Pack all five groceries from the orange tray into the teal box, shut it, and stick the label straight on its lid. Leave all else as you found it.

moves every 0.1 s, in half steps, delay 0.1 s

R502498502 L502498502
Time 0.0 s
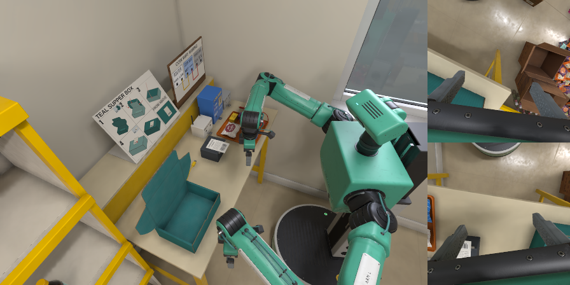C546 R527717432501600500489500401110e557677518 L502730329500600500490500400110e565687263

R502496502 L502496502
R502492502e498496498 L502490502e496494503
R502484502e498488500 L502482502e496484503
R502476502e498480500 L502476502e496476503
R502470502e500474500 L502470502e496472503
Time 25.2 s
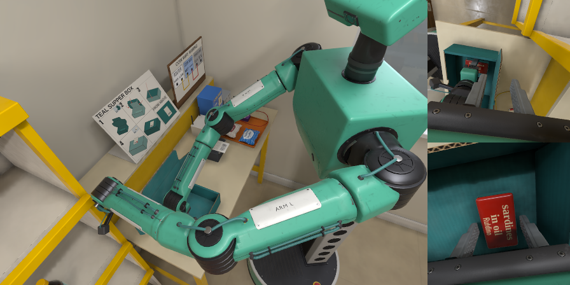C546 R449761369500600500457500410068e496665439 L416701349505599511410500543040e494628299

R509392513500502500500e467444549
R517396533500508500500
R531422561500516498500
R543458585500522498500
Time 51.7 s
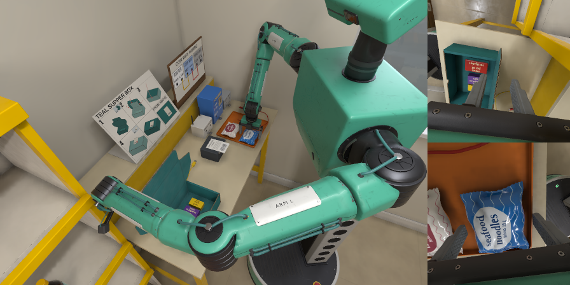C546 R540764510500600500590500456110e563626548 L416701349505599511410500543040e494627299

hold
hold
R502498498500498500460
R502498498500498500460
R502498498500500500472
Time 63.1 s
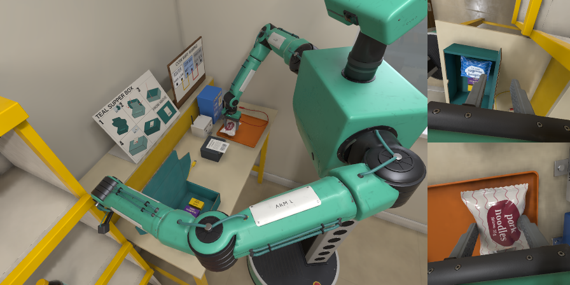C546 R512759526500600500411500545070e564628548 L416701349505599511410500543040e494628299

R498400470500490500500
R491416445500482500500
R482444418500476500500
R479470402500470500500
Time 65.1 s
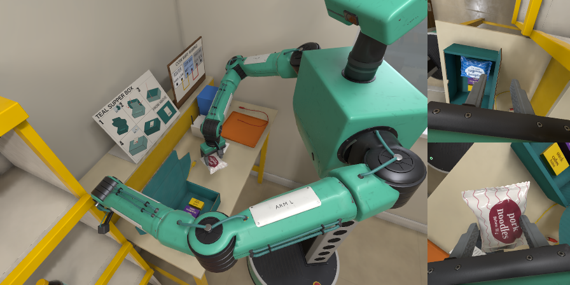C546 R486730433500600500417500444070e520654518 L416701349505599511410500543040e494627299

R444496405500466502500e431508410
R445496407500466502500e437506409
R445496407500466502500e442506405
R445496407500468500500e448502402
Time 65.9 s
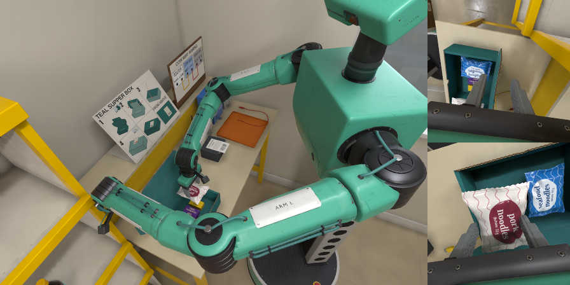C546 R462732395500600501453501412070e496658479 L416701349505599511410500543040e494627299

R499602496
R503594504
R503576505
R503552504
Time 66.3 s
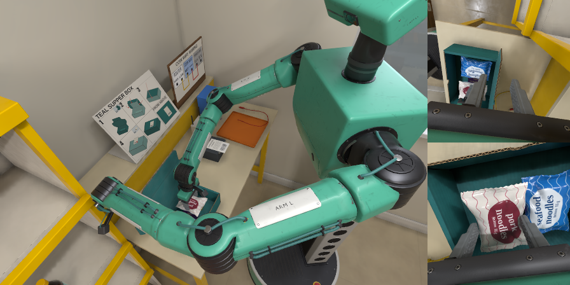C546 R459751391500600500457500410070e499666471 L416701349505599511410500543040e494627299

R502526502
R502508502
hold
hold
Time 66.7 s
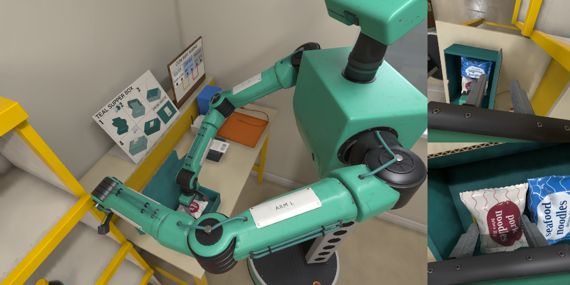C546 R459757391499600500457500410070e500669469 L416701349505599511410500543040e494627299

hold
R505502503502500498528
Re495496493
hold
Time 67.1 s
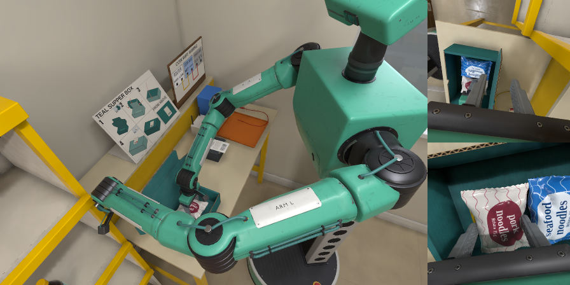C546 R459758391500600500457500410083e500669469 L416701349505599511410500543040e494627299

hold
hold
R502478502
R502452502 L502498498
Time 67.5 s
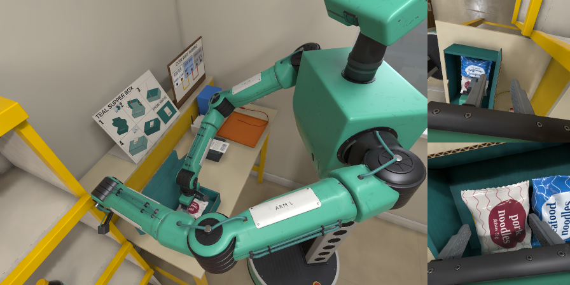C546 R460758392500600500457500410098e500669469 L416701349505599511410500543040e494627299

R500424502 L501498496
R505404503500498502500e480458522
R510398510500488502500
R519404523500478502500
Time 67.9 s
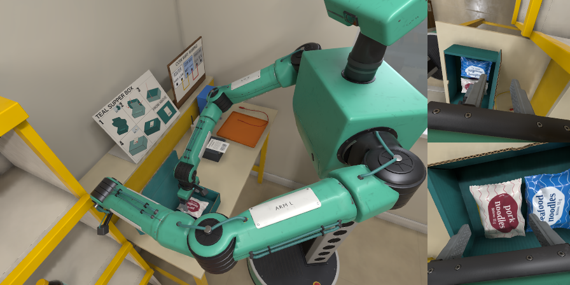C546 R460744392499600500457500410098e497663474 L416701348505599511410500543040e494627299

R525424532500470502500
R525444536498464502500
R526458538500462502500
R526458538500462502500
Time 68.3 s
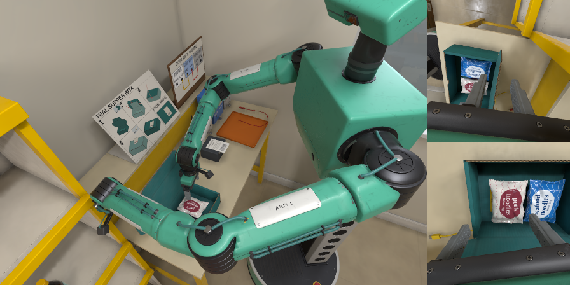C546 R464728398497600499477499403098e497655484 L416701348505599511410500543040e494627299

R528458537500462502500e505464546
R528458537498462502500
R528458537498462502500
R528458537500464502500
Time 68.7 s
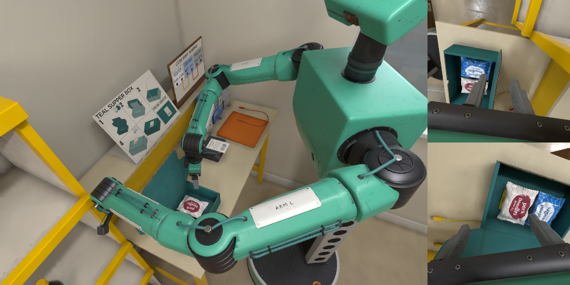C546 R469719406496600498504498400098e498648495 L416701348505599511410500543040e494627299

R528458537501464504500
R527458535501462504500
R523460534500462502500
R517464533500464502500
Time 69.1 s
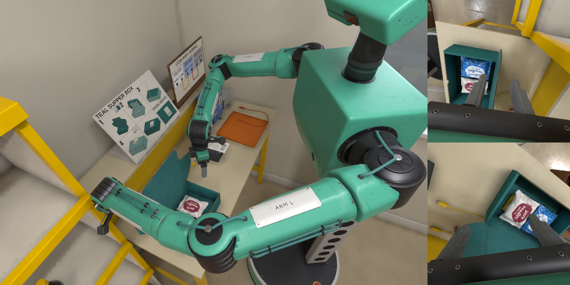C546 R474711414494600496532498405098e502641505 L416701348505599511410500543040e494627299

R504468532499464504500
R491474528499462504500
R476480525500462502500e505474515
R464486523500464502500e499476506
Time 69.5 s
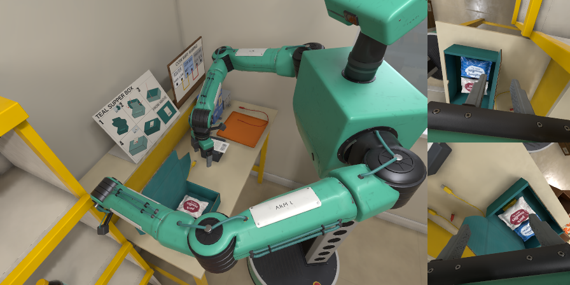C546 R475704420494600493556498417098e506636512 L416701348505599511410500543040e494628299

R453490520501464504500
R447494519501464504500
R445494519501462504500
R447494519499462504500 L504496499
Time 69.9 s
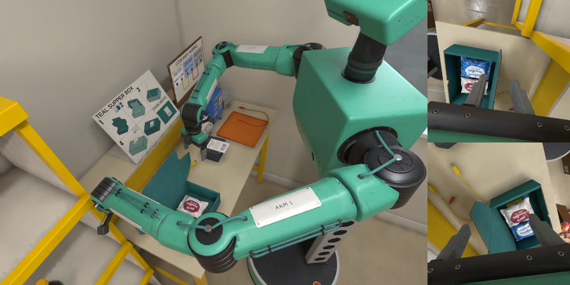C546 R465702425494599492576499435098e506632514 L416701348505599511410500543040e494628299

R454494515499468504500
R465496511500476502500
R481498506500486502500
R494498501
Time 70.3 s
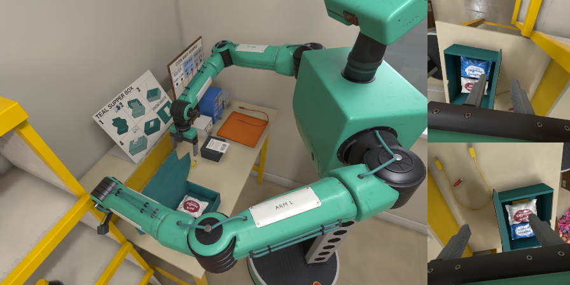C546 R455702429495599490589500455098e505631513 L416701348505599511410500543040e494627299

hold
L504498499
hold
hold
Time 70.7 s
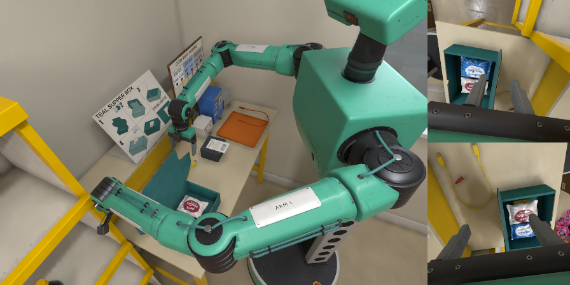C546 R454702429494599489590500457098e505631513 L416701348505599511410500543040e494627299

hold
L505496497
hold
hold
hold
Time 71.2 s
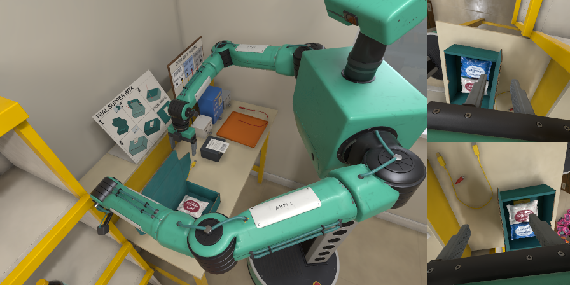C546 R454702429494599489590500457098e505631513 L416701348505599511410500543040e494627298

R505516503500500500460 L507516503
R507536505500500500460 L507536507
R507552503500500500460 L508554509
R504556499500500500472e495520487 L506556509
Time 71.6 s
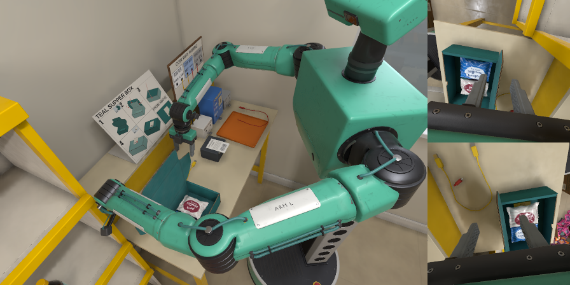C546 R455707430495599489590500457057e506633514 L417706349505599511410500543040e494630299

R504552497 L505550507
R501538494 L505538503
R501520496 L506520501
hold
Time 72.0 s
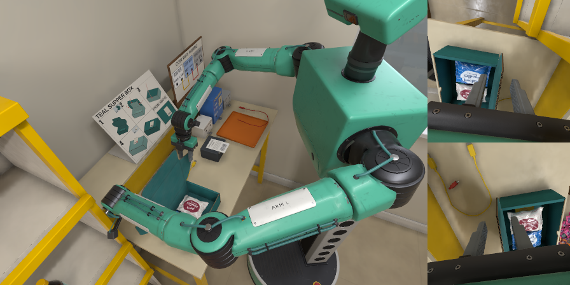C546 R455717429495599489590500457040e505636512 L417716351505599511410500543040e494635303

L504496497
hold
R502498500500500502460 L504498499500500500460
hold
